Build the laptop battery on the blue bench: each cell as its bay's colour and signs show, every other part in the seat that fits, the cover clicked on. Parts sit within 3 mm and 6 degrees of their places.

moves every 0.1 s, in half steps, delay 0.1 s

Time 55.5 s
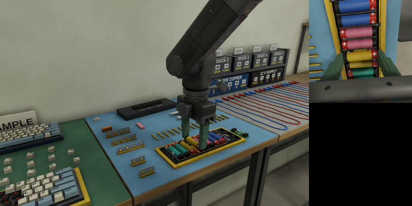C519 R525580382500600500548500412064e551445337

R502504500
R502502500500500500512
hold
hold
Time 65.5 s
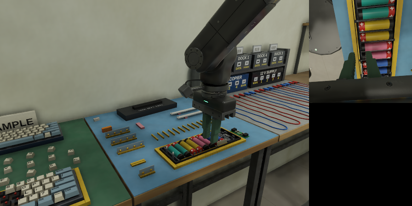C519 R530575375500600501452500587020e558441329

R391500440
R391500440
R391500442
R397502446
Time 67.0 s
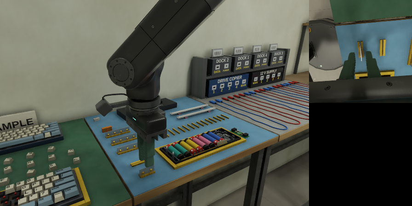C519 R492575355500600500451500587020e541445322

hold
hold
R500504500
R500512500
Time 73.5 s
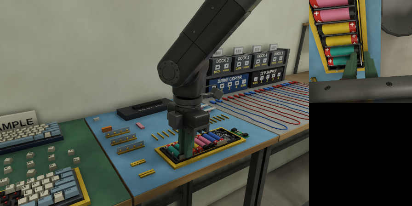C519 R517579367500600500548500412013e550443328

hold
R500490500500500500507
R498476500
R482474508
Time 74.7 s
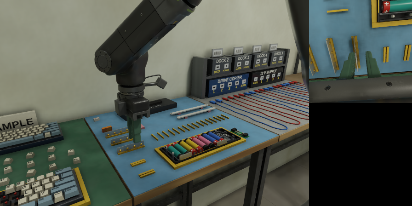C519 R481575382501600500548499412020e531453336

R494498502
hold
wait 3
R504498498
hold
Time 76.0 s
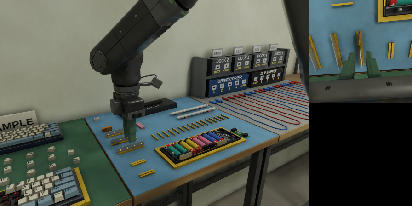C519 R480576382500600500548500412020e529454337

R504516500
R504512500
R502508498
R502504498
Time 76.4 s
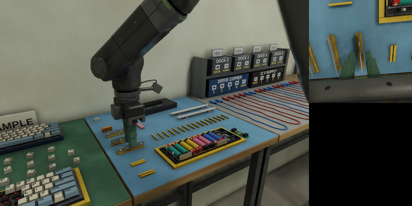C519 R480579382500600500548500412020e528455338

R502502498500500500480
R502500500
hold
hold
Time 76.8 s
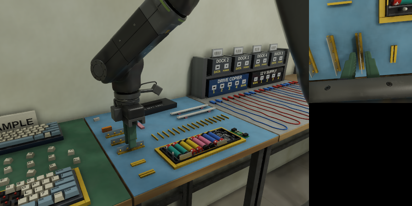C519 R480580382500600500548500412001e528456338

R502496500
R502480500
R506464500
R522458500
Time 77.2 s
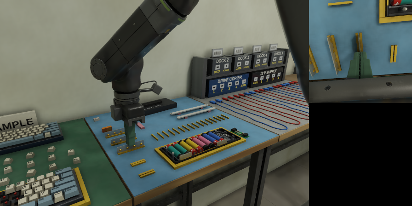C519 R480578382500600500548500412001e530454337

R542462503502500498500
R580476509502500496500
R612490512502500496500
R626502512504500496500
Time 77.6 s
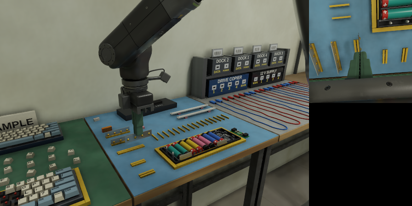C519 R492571383502600501548500412001e540448335

R616508510504500494500
R582510507
R544508503
R518504502
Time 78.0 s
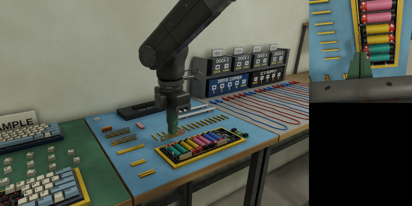C519 R513573385504600502548500412001e548445335

hold
hold
hold
hold
hold
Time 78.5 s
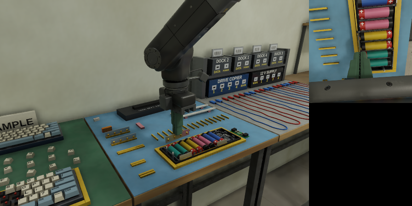C519 R514573386505600503548500412001e548445335

R500500498
hold
R500500500
hold
hold
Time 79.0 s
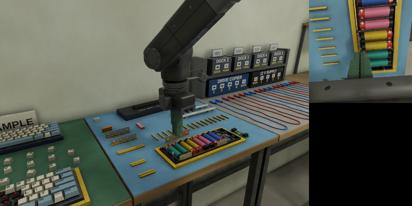C519 R514574386505600503548500412001e547446335

R500504498
R500510498
R500514498
R502514498
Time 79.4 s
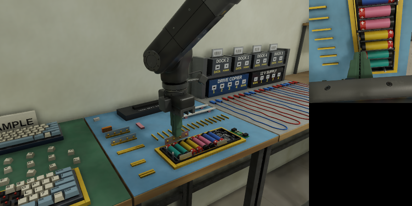C519 R513576386505600503548500412001e546446336

R500510498
R498504496
R498502498500500502500
R500504498498500504500
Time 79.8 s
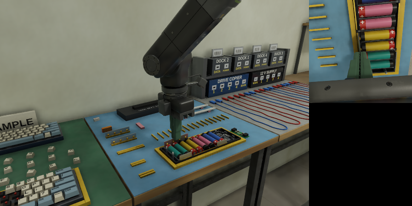C519 R513577385505600503548500412001e545447337

R502506500496500506500
R504506500496500508500
R504506500
R502504500
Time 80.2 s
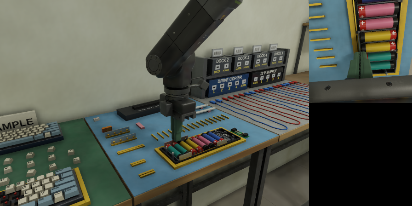C519 R514579385500600500548500412001e545447338

hold
R502500500
hold
hold
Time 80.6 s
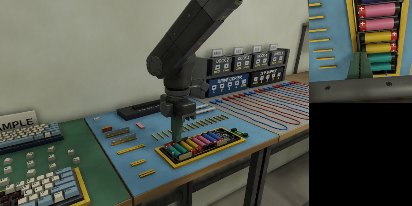C519 R513579385500600500548500412001e545447338

R500500498500500500512
hold
hold
R502500500
R502496500500500500507
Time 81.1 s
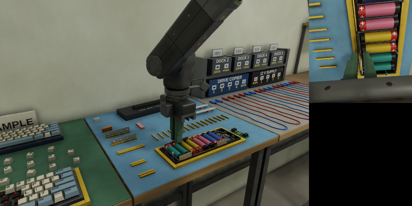C519 R513579385500600500548500412013e545447338

R500484500
R492472500
R466476507
R434488513
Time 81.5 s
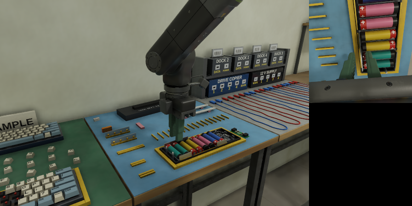C519 R512576386500600500548500413020e546447337

R396496522
R370498528
R368502528
R382502526
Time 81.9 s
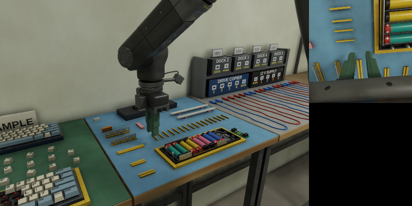C519 R488575391501600500548500412020e532454341

R420500517500500502500
R458500509
R486498502
hold
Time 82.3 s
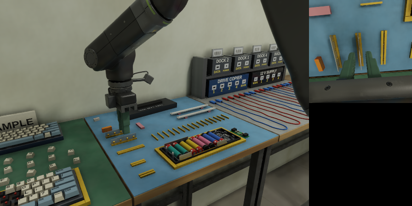C519 R473575394501600500548500413020e525459343

hold
hold
hold
hold
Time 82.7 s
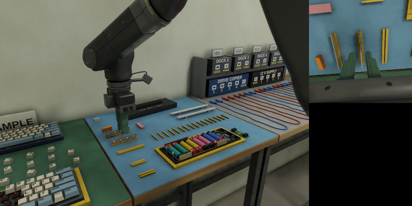C519 R473575394500600500548500412020e525459343

R504498500
hold
hold
hold
R502504498
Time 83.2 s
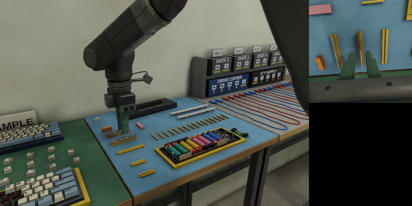C519 R473575394500600500548500412020e525459343

R502510498
R502516498
R502514498
R502512498
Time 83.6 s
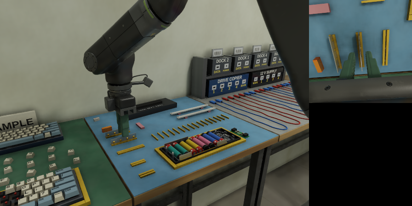C519 R473578394500600500548500412020e524460344

R502508500
R502506500
R504502500500500500480
hold
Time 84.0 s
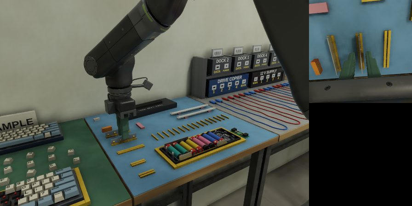C519 R473580394500600500548500413020e523461344

hold
hold
R502496500
R502482500
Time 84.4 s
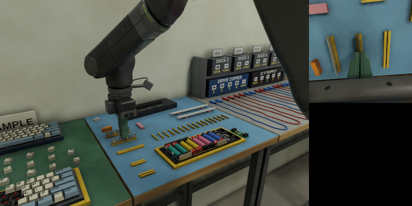C519 R473580394500600500548500413001e523461344

R504464498
R518456498
R538460501
R574476503500500498500
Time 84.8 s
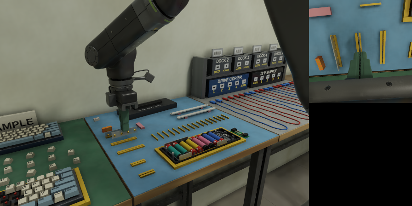C519 R477572394500600500548500413001e529457342

R606490504502500498500
R626498504502500498500
R632498504502500496500
R634500504502500496500
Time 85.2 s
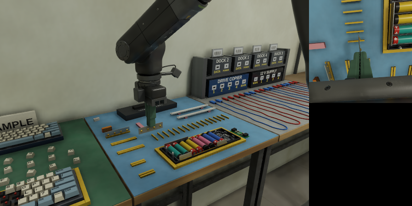C519 R502571395502600501548500413001e542449341

R632504504502500496500
R624506504502500496500
R608508502502500496500
R576508501
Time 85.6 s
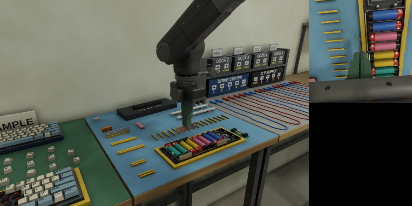C519 R528573396504600502548500413001e553445340

R540504501
R514502502
R504500500
hold
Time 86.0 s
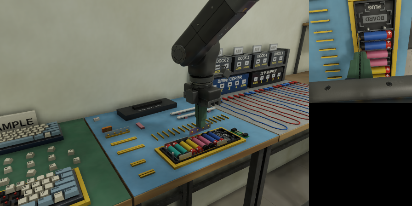C519 R533573396505600502548500413001e555445340

R500498498502500498500
hold
R500498498500500500500
hold
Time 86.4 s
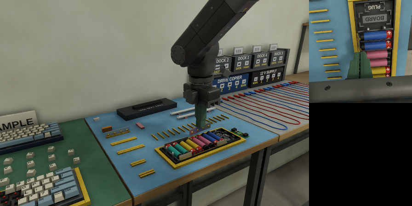C519 R533573396505600503548500413001e555445340

R502500500
hold
hold
hold
R500500498
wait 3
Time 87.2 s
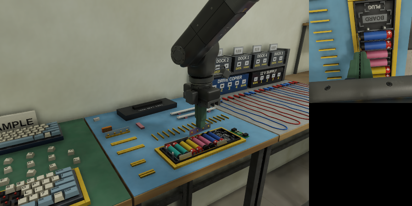C519 R533574396505600503548500412001e555445340

R500504500
R500510500
R500514500
R502514498
R500510498
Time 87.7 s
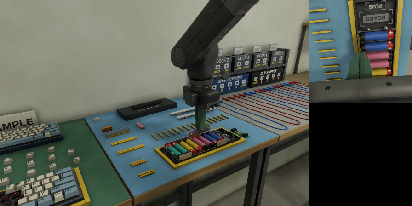C519 R533576396505600503548500412001e553446342

R496504498
R498502498500500502500
R500504498498500506500
R502506500496500508500
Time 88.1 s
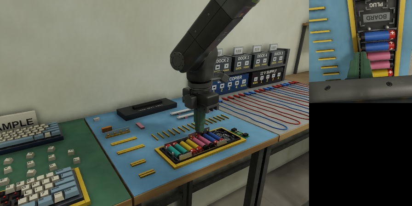C519 R533577396504600503548500413001e553446343

R502508500496500508500
R502506500
R502504500
R502502498
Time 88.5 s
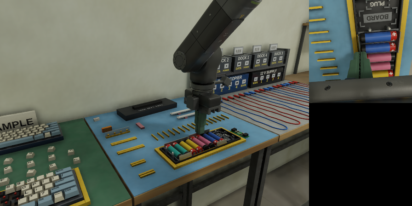C519 R533579396500600500549500413001e553446344

hold
hold
hold
R502500500498500500512
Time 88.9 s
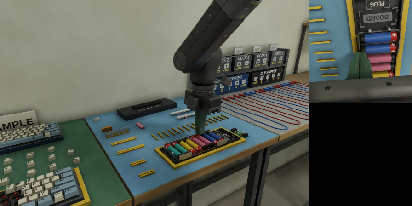C519 R533579396500600501549501413001e553446344

hold
R500500498
hold
hold
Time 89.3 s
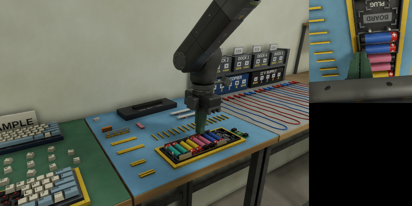C519 R533579396500600500548500413013e553447344

hold
R500492500502500500507
R498476500
R482472500
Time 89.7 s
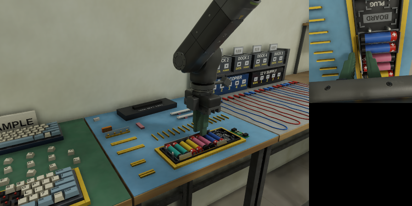C519 R533578396500600500549500413020e554446343

R454482505
R420492511
R390498516
R372500518
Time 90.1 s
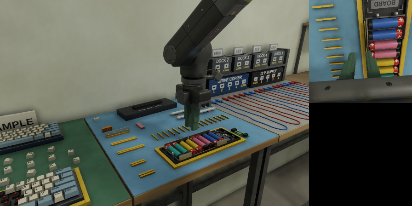C519 R520575398500600500548500413020e547448344

R364500520
R364498520
R366500518
R372500518
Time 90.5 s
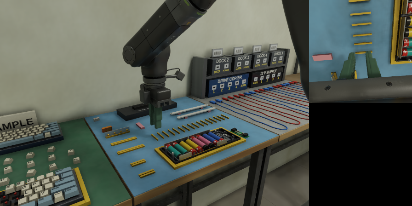C519 R491575403501600500548500413020e532457347

R382500516
R410500514
R446500507
R478498504
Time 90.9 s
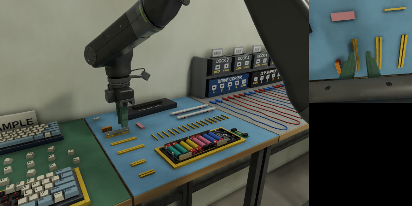C519 R468575406501600500548500413020e521465350

R494498500
hold
hold
hold
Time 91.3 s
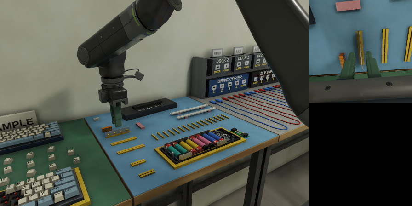C519 R466575406500600500548500413020e520466350

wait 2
R504498500
R504496500
hold
R502498500
hold
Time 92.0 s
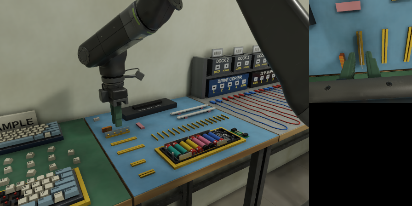C519 R467575406500600500549500413020e520466350

hold
R502504498
R502512498498502500500
R502516498
R502516500
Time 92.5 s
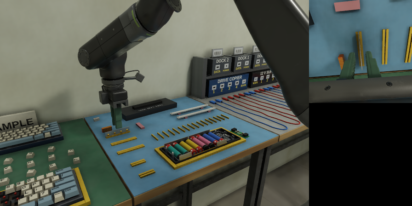C519 R467578406500600499548499412020e519467351

R502512500
R502508500
R502504500
R502502498500500500480
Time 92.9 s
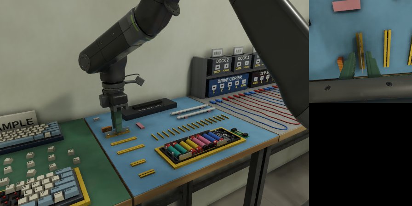C519 R466580406500600499548499412020e519468351

hold
hold
hold
hold
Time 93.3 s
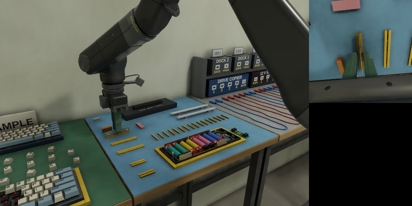C519 R466580406500600499548499412002e518468351

hold
R504496500
R504480500
R504464498502496502500
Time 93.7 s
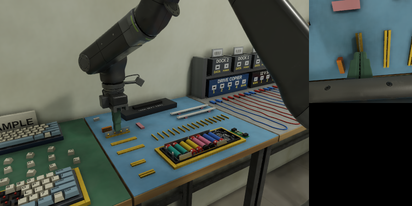C519 R467579406500600499548499412001e519467351

R514456494502478502500
R526460488500454500500
R548476479498424500500
R567490469498400502500
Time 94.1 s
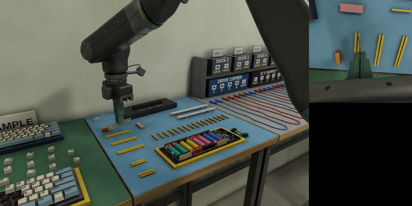C519 R472571404500600500574500433001e525461348

R583496463500390504500
R587498458500388504500
R589498458500388502500
R587500458502386502500
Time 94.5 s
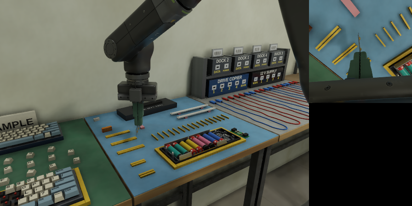C519 R490571395498600499600502509001e536452342

R587498458502386502500
R589498458502388504500
R589500458502388504500
R589504456502386504500
